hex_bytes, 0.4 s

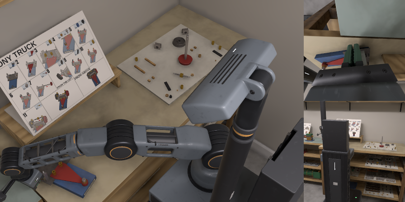R -413 1134 598, 6 99 14, -90 -1 45, 4. Base. Camera 1186, 0 76 65, 100 0 0

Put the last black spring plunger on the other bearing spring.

7857E56178087FC81CB66800800800
